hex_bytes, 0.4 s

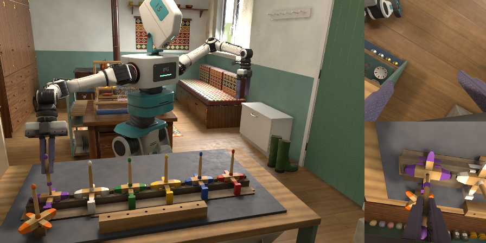R -445 464 844, 13 87 -48, 97 0 26, 10. L 396 371 1726, 0 100 0, 58 0 81, 128. Base. Camera 630, 1 31 95, 100 -3 0

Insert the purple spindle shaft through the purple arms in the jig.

8C87FE965800800800FF1800800800800800800000800800800
